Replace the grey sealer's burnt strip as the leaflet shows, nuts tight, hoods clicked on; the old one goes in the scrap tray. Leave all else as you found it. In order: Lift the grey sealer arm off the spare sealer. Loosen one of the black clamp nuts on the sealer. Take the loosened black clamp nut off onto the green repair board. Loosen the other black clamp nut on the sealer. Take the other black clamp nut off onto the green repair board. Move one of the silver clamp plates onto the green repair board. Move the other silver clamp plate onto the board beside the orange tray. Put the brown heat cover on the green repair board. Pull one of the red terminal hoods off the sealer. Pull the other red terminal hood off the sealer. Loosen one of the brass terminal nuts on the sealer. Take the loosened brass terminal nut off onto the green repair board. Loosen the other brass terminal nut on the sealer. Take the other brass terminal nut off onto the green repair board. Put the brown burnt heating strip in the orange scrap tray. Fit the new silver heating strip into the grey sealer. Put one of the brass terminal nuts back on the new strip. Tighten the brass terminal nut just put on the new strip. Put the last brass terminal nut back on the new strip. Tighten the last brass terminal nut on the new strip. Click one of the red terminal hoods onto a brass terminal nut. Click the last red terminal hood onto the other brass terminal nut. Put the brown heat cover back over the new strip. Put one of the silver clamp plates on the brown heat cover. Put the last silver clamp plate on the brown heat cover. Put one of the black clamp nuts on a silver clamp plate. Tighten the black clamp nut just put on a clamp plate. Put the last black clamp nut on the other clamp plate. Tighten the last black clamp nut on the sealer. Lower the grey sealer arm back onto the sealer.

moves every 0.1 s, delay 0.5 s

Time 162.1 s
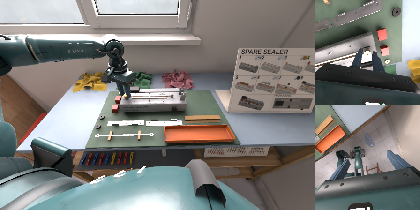C545 R605536280500600501595500469110e630515218 L463589358500600500413500549027e400525316 E518545

L500500500500477500500
L500500500500454500500
L500500500500445500500e501496500
L500500500499444500500
L500500500499444499500
L500500500500444499500
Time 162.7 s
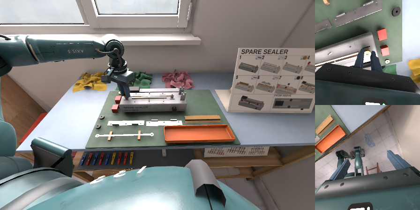C545 R605536280500600501595500469110e630515218 L463589358500600500413500549019e400525316 E518545

L500500500500444500500e500496499
L500500500500443500500
L500500500500445499500
L500500500500444499500e499496498
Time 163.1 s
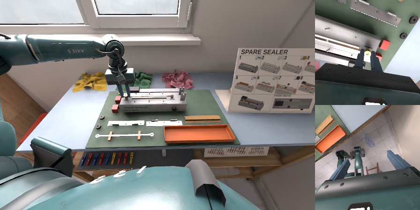C545 R605536280500600501595500469110e630515218 L463589358500600500402500478019e400524316 E518545

L500500500500444500500
L500500500500444500500
L500500500500444500500
L500500500500444499500e501495499
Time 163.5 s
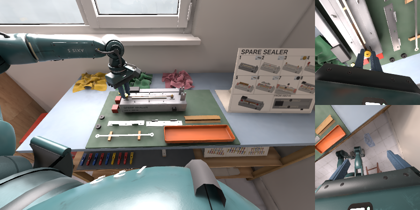C545 R605536280500600501595500469110e630515218 L463589358500600500449500414019e400523316 E518545

L500500500499444499500
L500500500499444499500
L500500500499444500500
L500500500500444500500e502494500
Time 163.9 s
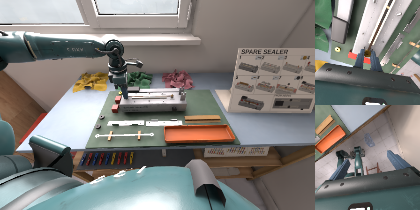C545 R605536280500600501595500469110e630515218 L463589358501600501538500407019e401522316 E518545

L500500500500443500500
L500500500500444499500
L500500500500444499500
L500500500499444499500e499503500
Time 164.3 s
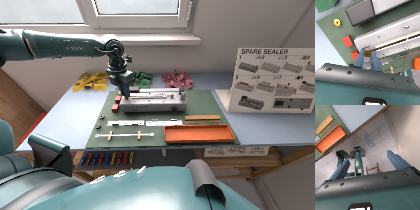C545 R605536280500600501595500469110e630515218 L463589358501600501590500455019e401520316 E518545

L500500500499444499500
L500500500500444499500
L500500500500444500500
L500500500500448500500
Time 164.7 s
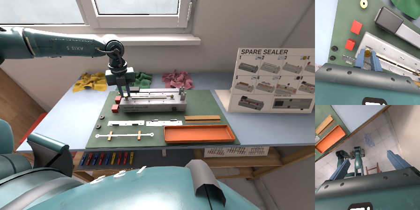C545 R605536280500600501595500469110e630515218 L463589358500600501594500535019e402519316 E518545

L500500500500467500500
L500500500500488500500
hold
hold
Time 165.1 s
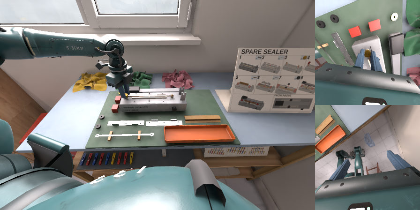C545 R605536280500600501595500469110e630515218 L463589358500600500539500592019e401519316 E518545

L500500500500500500510
L500500500500500500508
hold
hold
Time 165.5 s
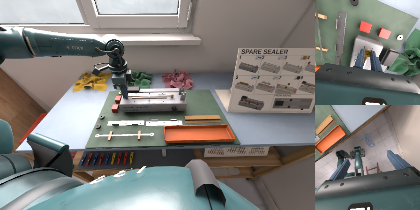C545 R605536280500600501595500469110e630515218 L463589358499600500490499599019e402519316 E518545

L500500500500504500500
L500500500500523500500e501498500
L500500500500544500500
L500500500500554500500
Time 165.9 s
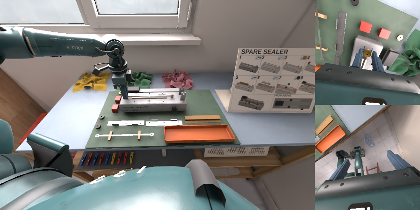C545 R605536280500600501595500469110e630515218 L463589358499600500489499599029e402519316 E518545

L500500500500557500500
L500500500500557500500e499502500
L500500500501556500500
L500500500501556500500
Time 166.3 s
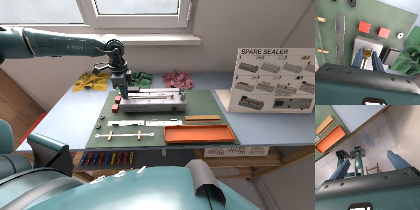C545 R605536280500600501595500469110e630515218 L463589358500600500503500600027e402519316 E518545

L500500500501557501500
L500500500500557501500e499502500
L500500500500557500500
L500500500500557500500
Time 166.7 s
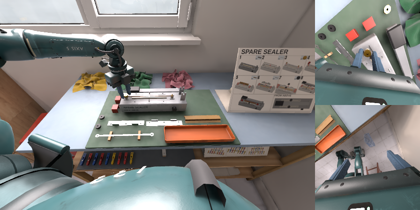C545 R605536280500600501595500469110e630515218 L463589358500600500575500566027e401520316 E518545

L500500500500557500500e499503500
L501500500500556500500
L500500500501557500500
L500500500501557500500e500501500
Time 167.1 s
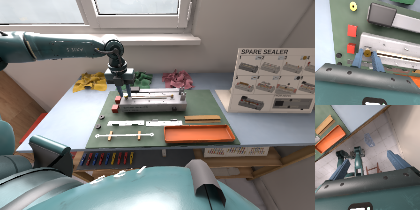C545 R605536280500600501595500469110e630515218 L463589358500600501599500490027e401522316 E518545

L500500500500557501500
L500500500500557501500
L500500500500556500500
L500500500500556500500e499502500
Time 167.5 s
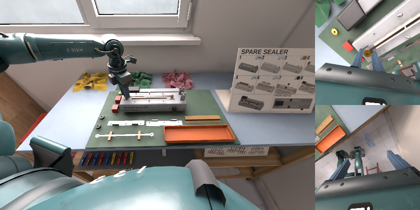C545 R605536280500600501595500469110e630515218 L463589358501600500559499419027e400523316 E518545

L500500500501557500500
L500500500501557500500
L499500500500557501500e500500500
L499500500500556501500
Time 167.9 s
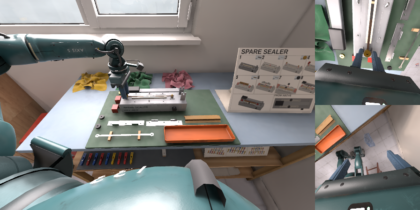C545 R605536280500600501595500469110e630515218 L463589358500600500479500402027e400524316 E518545

L500500500500553500500
L500501500500534500500
hold
hold
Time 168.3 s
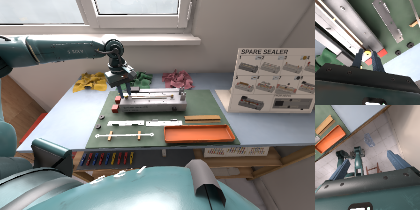C545 R605536280500600501595500469110e630515218 L463589358501600500414501449027e400526316 E518545

L500500500500500500473
hold
hold
hold
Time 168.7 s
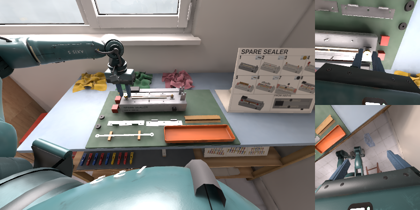C545 R605536280500600501595500469110e630515218 L463589358500600500401500517027e400526316 E518545

L500500500500496500500
L500500500500477500500
L500500500500456500500e500495499
L500500500499445500500
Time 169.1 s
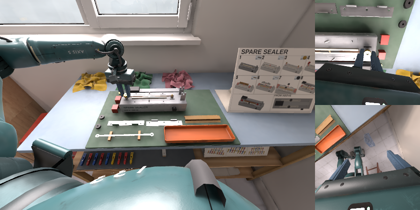C545 R605536280500600501595500469110e630515218 L463589358500600500402500519020e400526316 E518545

L500500500499443500500
L500500500500443499500
L500500500500443500500e500496499
L500500500500444500500
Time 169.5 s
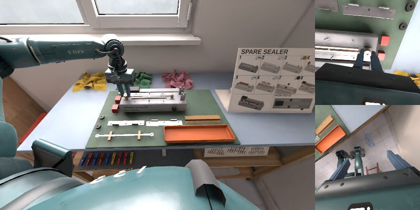C545 R605536280500600501595500469110e630515218 L463589358500600500400500505020e400526317 E518545

L500500500500443500500
L500500500500444499500
L500500500500444499500e500496499
L500500500500443500500
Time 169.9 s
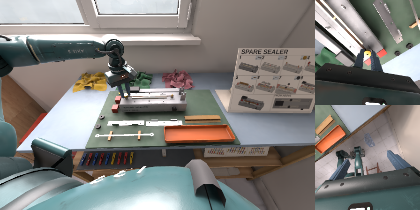C545 R605536280500600501595500469110e630515218 L463589358501600500435500424020e400525316 E518545

L500500500500444500500
L500500500500443500500
L500500500500444499500e502495500
L500500500499443499500
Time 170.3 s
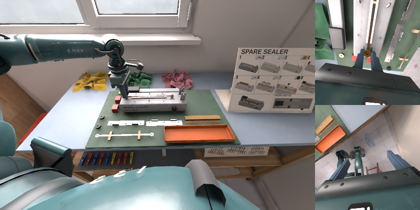C545 R605536280500600501595500469110e630515218 L463589358501600500502500400020e400524316 E518545

L500500500499444499500
L500500500499448500500
L500500500500452500500e502495500
L500500500500454500500
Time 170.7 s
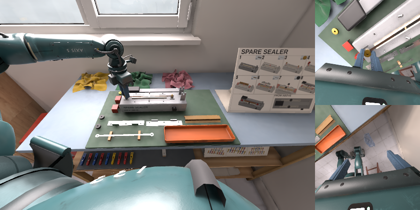C545 R605536280500600501595500469110e630515218 L463589358501600501575500434020e400523316 E518545

L500500500500454500500
L500500500500455500500
L500500500500455499500
L500500500500454499500e501495499
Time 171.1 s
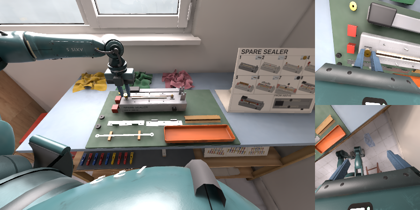C545 R605536280500600501595500469110e630515218 L463589358500600501599500517020e401521316 E518545

L500500500500454499500
L500500500500454500500
L500500500499458500500
L500500500499473500500
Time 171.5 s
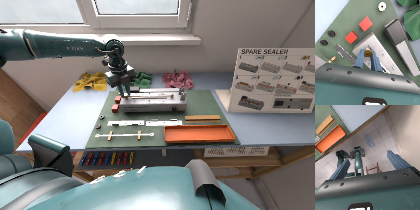C545 R605536280500600501595500469110e630515218 L463589358500600501572500569020e401520316 E518545

L500500500500489500500
hold
hold
L500500500500500500510
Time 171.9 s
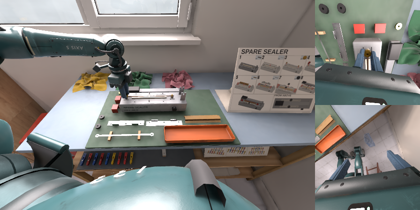C545 R605536280500600501595500469110e630515218 L463589358500600501514499599020e402519316 E518545

L500500500500500500507
hold
hold
L500500500500504500500
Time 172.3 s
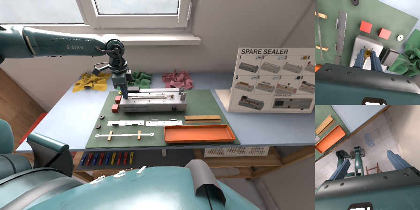C545 R605536280500600501595500469110e630515218 L463589358500600500489500599020e402518316 E518545

L500500500500524500500
L500500500500544500500e499501500
L500500500500554500500
L500499500501556500500
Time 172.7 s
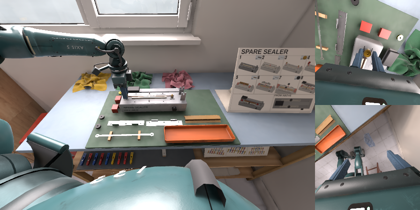C545 R605536280500600501595500469110e630515218 L463589358500600500489500599027e402518316 E518545

L500500500501557500500
L500500500500557500500e500501500
L500500500500556501500
L500499500501557500500
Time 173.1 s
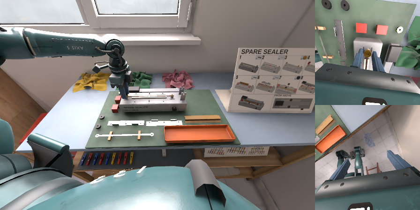C545 R605536280500600501595500469110e630515218 L463589358500600500522500598027e402519316 E518545

L500500500500557500500
L500500500500557500500e499502500
L500501500500556500500
L500500500501557500500
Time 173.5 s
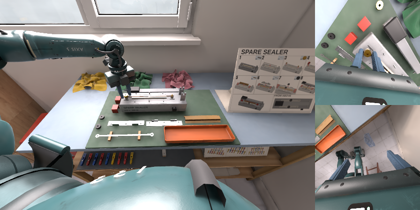C545 R605536280500600501595500469110e630515218 L463589358500600500587500549027e401521316 E518545

L500500500501558500500
L500500500500557500500e500501500
L500500500500556501500
L500500500501557501500
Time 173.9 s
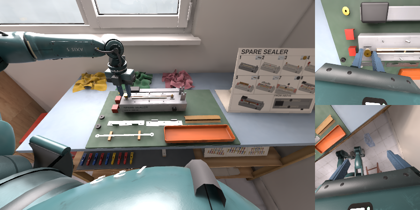C545 R605536280500600501595500469110e630515218 L463589358501600500595500469027e401522316 E518545

L500500500500556500500
L500500500500556500500e501501501
L500500500500557500500
L500500500500558500500
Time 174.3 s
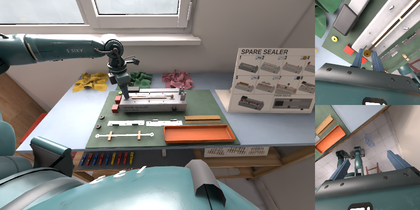C545 R605536280500600501595500469110e630515218 L463589358501600500541500409027e400523316 E518545

L499501500500556500500
L500500500501556500500e500500500
L500500500501557501500
L500499500500553501500
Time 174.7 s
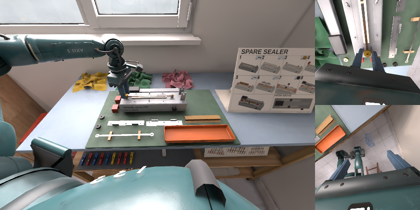C545 R605536280500600501595500469110e630515218 L463589358501600500451500413027e400524316 E518545

L500500500500534500500
L500500500500513500500
hold
L500500500500500500473
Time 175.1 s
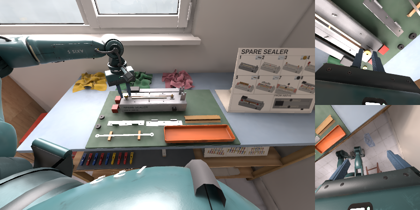C545 R605536280500600501595500469110e630515218 L463589358501600500405501468027e400526316 E518545

hold
hold
hold
hold
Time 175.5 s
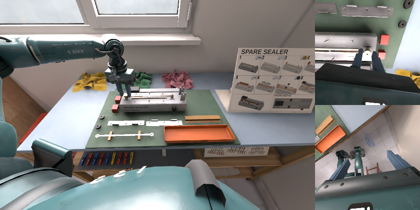C545 R605536280500600501595500469110e630515218 L463589358500600500402500519027e400526316 E518545

hold
L500500500500496500500
L500500500500476500500
L500500500500456500500e501496500
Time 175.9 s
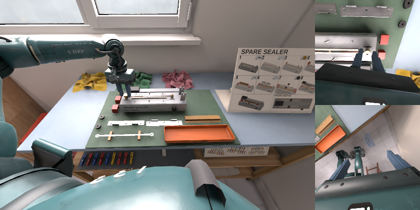C545 R605536280500600501595500469110e630515218 L463589358500600500402500519027e400526316 E518545

L500500500500446500500
L500500500499444500500
L500500500499443499500e500497499
L500500500500444499500
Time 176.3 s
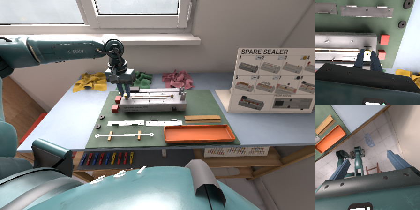C545 R605536280500600501595500469110e630515218 L463589358500600500401500517020e400526316 E518545

L500500500500443500500
L500500500500443500500
L500500500500443500500e500496499
L500500500500444500500
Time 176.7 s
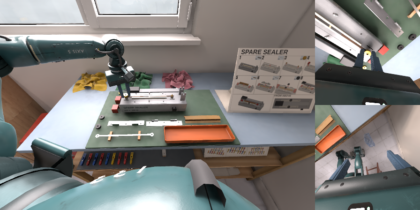C545 R605536280500600501595500469110e630515218 L463589358500600500415500447020e400525317 E518545

L500500500500444500500
L500500500500444499500e500496499
L500500500500442499500
L500500500499443499500
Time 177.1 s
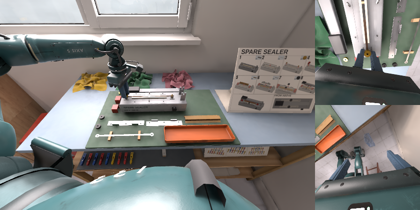C545 R605536280500600501595500469110e630515218 L463589358501600500482500402020e400525316 E518545

L500500500499443500500
L500500500499444500500e502495500
L500500500500448500500
L500500500500452500500
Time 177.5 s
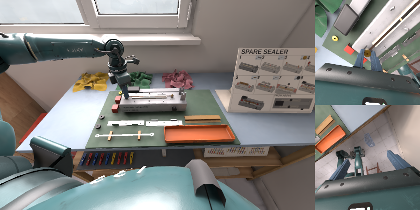C545 R605536280500600501595500469110e630515218 L463588358501600501560500420020e400523316 E518545

L500500500500454499500
L500500500500455499500e500496499
L500500500500454500500
L500500500500455500500
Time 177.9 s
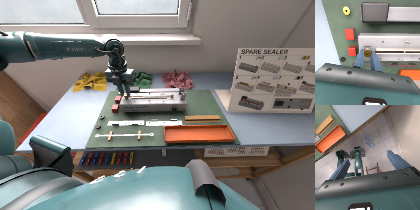C545 R605536280500600501595500469110e630515218 L463588358500600501600500491020e401522316 E518545

L500500500500454500500
L500500500500454499500e502496500
L500500500500455499500
L500500500500457500500
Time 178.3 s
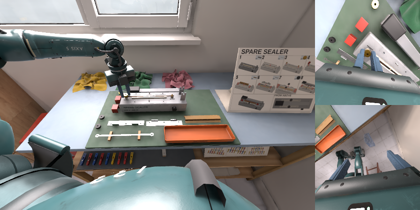C545 R605536280500600501595500469110e630515218 L463588358500600501583499556020e401520316 E518545

L500500500499473500500
L500500500500490500500
hold
L500500500500500500500
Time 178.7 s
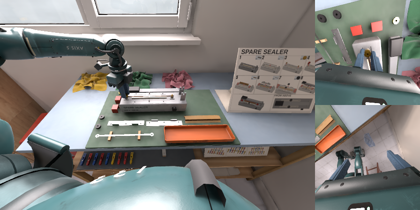C545 R605536280500600501595500469110e630515218 L463588358500600501522499598020e402519316 E518545

L500500500500500500510
L500500500500500500507
hold
hold
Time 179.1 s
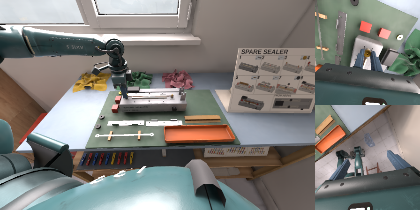C545 R605536280500600501595500469110e630515218 L463588358500600500490500599020e402518316 E518545

L500500500500504500500
L500500500500523500500
L500500500500544500500e500500500
L500500500500554500500
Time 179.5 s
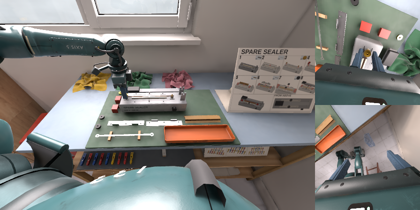C545 R605536280500600501595500469110e630515218 L463588358500600500489500599027e402518316 E518545

L501500500500557500500
L500501500500557501500
L500500500501556500500
L500500500501557500500e498502499
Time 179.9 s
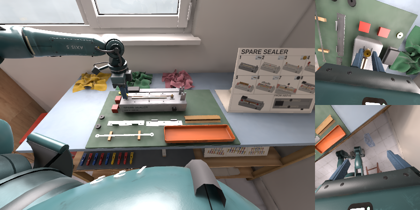C545 R605536280500600501595500469110e630515218 L463588358500600500503500600027e402519316 E518545

L499500500500557500500
L500500500500556500500
L500500500500556500500
L500500500501557500500e500501500
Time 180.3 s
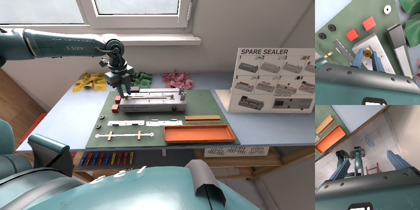C545 R605536280500600501595500469110e630515218 L463589358500600500575500566027e401520316 E518545

L500500500501557500500
L501500500501558501500
L500500500500557501500
L500500500500557500500
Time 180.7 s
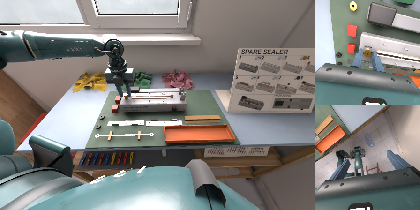C545 R605536280500600501595500469110e630515218 L463589358501600500599499490027e400522316 E518545

L500500500500557500500e498501499
L500500500500556500500
L500500500500557500500
L500500500500556500500
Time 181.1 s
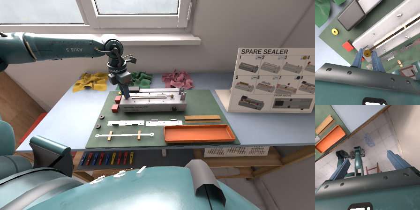C545 R605536280500600501595500469110e630515218 L463588358501600501550500413027e400523316 E518545

L499500500501556501500e500500500
L500500500501556501500
L500500500500557500500
L500500500500557500500
